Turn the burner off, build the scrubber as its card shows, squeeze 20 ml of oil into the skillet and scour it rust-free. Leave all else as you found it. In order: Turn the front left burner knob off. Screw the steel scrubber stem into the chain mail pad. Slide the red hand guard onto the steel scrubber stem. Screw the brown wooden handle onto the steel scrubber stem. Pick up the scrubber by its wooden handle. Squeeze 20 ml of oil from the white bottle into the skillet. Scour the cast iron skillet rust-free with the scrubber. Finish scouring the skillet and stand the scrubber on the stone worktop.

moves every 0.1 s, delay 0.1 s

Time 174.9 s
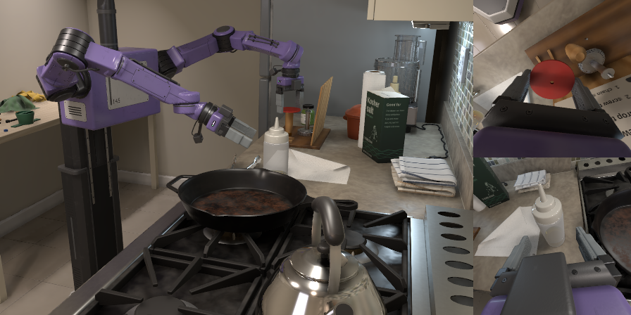C518 R514594585587547487484501401092e396528568 L555596698501600500584499555080e492533754

L541503540500487500500
L538507538500488500500
L532506532500490499500
L525505526501492499500
L516503516
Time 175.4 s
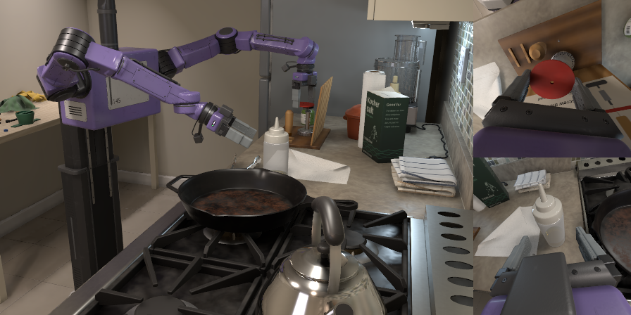C518 R514594585587547487484501401092e396528568 L571595714500600500572500569080e495535750

L508502508
hold
hold
hold
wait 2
L500500500
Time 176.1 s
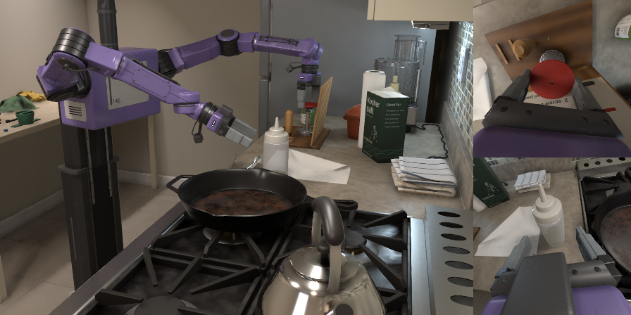C518 R514594585587547487484501401092e396528568 L575596718501600500570499572080e496537747

L500501501
L500503501
L500505501
L500507500
L500507500
L500507500
L500507500e501507503
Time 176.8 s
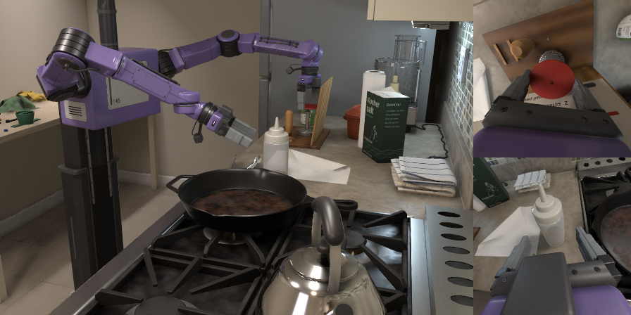C518 R514594585587547487484501401092e396528568 L575599718501600500570499572080e496538747

L499507500e501506503
L499507500
L500507500
L500507499
L500507499
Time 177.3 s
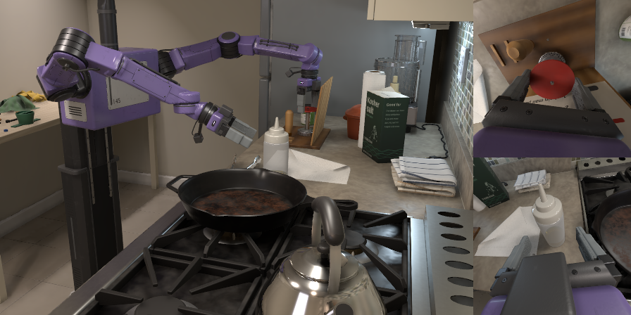C518 R514594585587547487484501401092e396528568 L575602718501600501570499572080e497539748

L500507499
L499507500
L500500500
hold
hold
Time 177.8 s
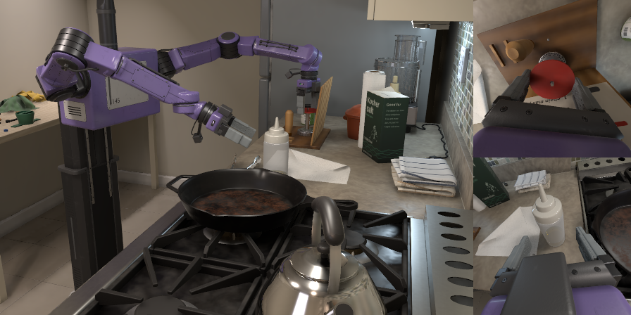C518 R514593585587547487484501401092e396528568 L575602718501600500569499572080e497540748

hold
hold
hold
L500500500500500500514
hold
hold
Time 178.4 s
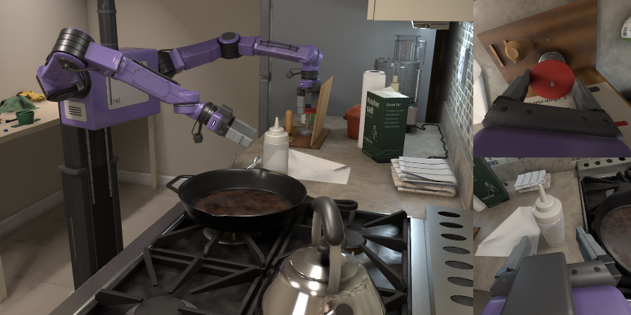C518 R514594585587547487484501401092e396528568 L575603718501600500570499572088e497540748

hold
L499497500
L498486500
L497476500500496500492
L493473499499487500500
L488479497500476500493
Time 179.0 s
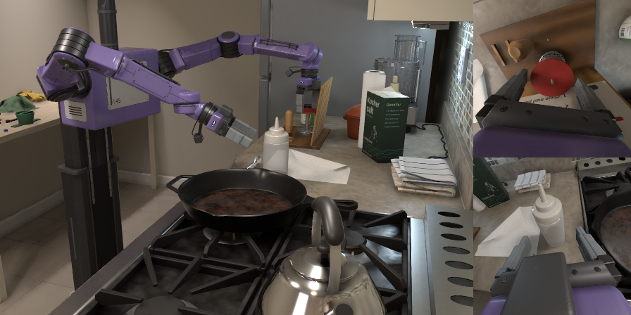C518 R514594585587547487484501401092e396528568 L575599718501600500569499572086e496538748

L483488496500468500500
L480495495500464501492
L478500495499463501500e490492517
L477502494499463501492e490493517
L476504494500463500500e490493516
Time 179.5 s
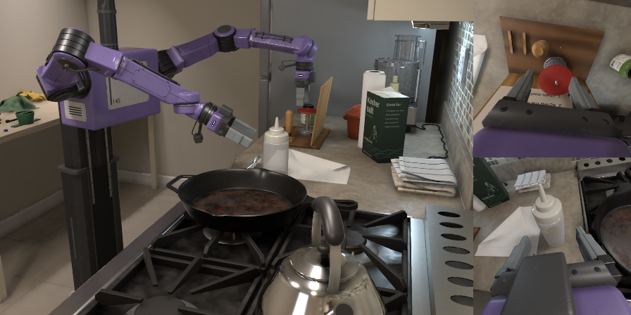C518 R514594585587547487484501401092e396528568 L568594716500600500534500594071e493533753

L477504494500463500493e490492514
L478504495500464500500
L480503495500467501496
L483503496500473501500
L487502497500479501500
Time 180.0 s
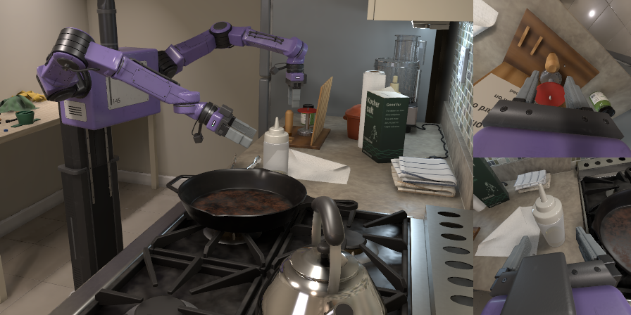C518 R514594585587547487484501401092e396528568 L559596714501600500483500599052e488530759

L492501498499487500500
hold
hold
hold
hold
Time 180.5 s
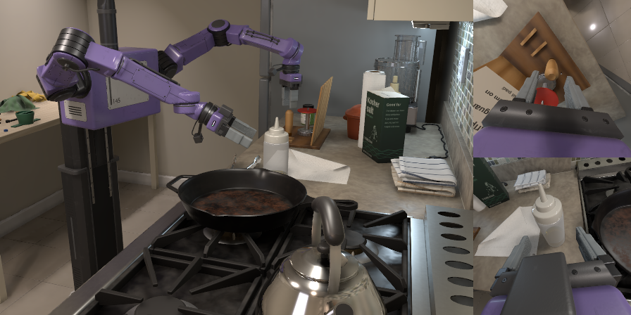C518 R514594585587547487484501401092e396528568 L556596713500600499464501593052e487528760

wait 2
L499512500
L499525500501500500497
L500538500e507513499
L501543500e508515498
L500543500e508516498
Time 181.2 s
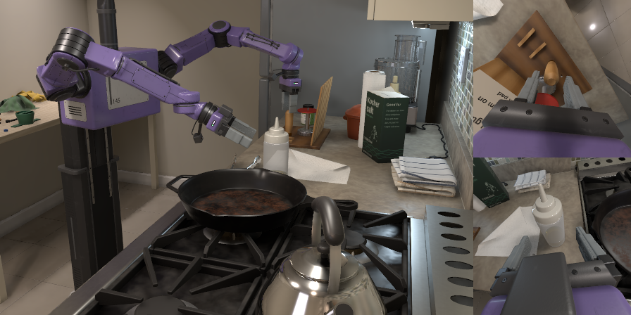C518 R514594585587547487484501401092e396528568 L556602713500600500464500593049e488530760

L500540500500500500497e507513497
L499533500e506511497
L500525500
L500515500
L500507500
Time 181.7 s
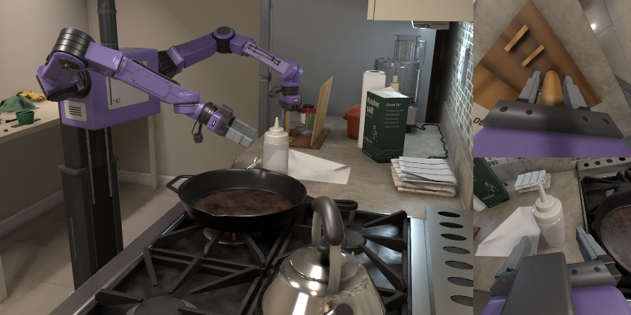C518 R514594585587547487484501401092e396528568 L556618713500600501464499593046e491535758

hold
hold
hold
L500500500500500500460
L500500500500500500460
